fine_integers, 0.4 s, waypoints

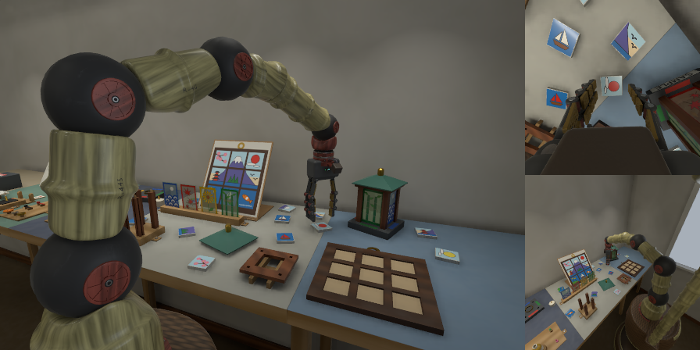R 632 -277 876, 1 0 -100, 57 -82 1, 66. Base. Camera -219 -323 1210, 93 27 -24, 27 -96 -2
63236,-27696,87607,29930,9363,127,6557,0,0,0

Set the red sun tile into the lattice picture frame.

62790,-27791,85464,29866,9487,205,6557,0,0,0
